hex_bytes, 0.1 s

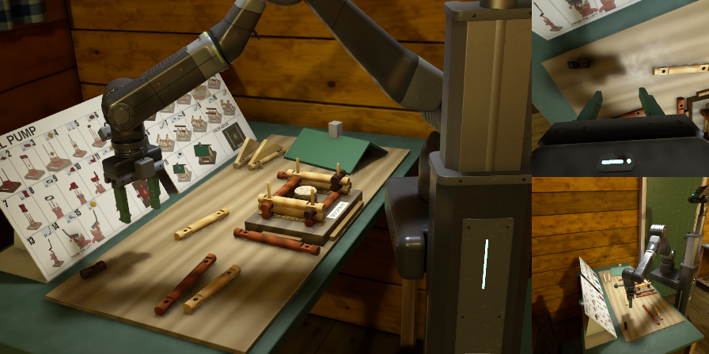R -281 544 1161, 1 100 0, 65 0 76, 65. Base. Camera 669, -2 39 92, 100 6 0

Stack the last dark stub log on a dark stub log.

86E6FC85D8047FD82968B800800800
